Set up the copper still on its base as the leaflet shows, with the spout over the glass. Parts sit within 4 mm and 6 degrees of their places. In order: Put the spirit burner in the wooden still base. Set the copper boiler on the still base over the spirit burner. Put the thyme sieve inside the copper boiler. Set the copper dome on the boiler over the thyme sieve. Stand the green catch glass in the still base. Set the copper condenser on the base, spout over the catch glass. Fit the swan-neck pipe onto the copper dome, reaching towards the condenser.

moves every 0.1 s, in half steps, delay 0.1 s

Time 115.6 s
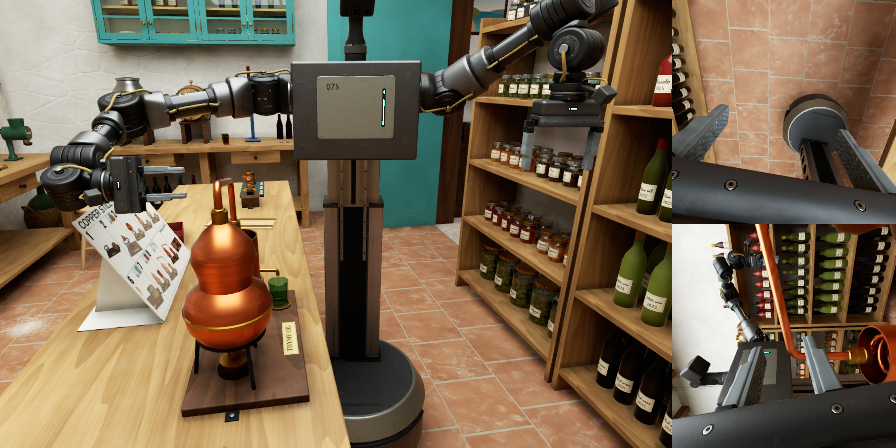C520 R422547456599500516503598481040e365518519 L608541455500600500400500501110e637457508

hold
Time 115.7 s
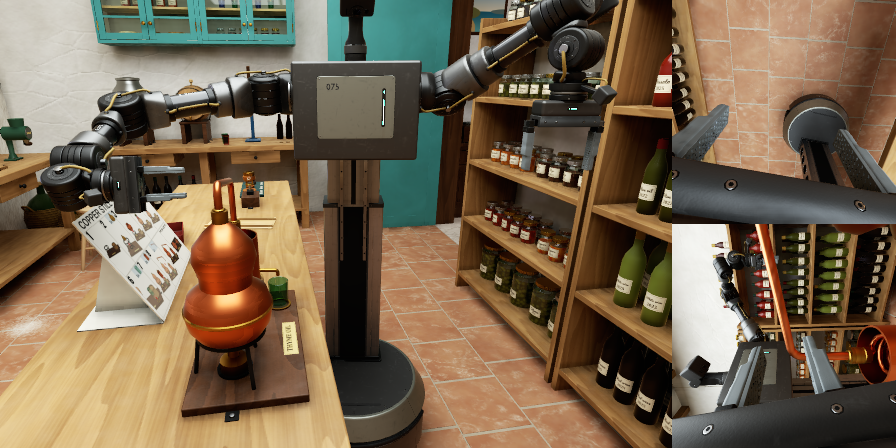C520 R422547456599500516503598481040e365518519 L608541455500600500400500501110e637457508

done
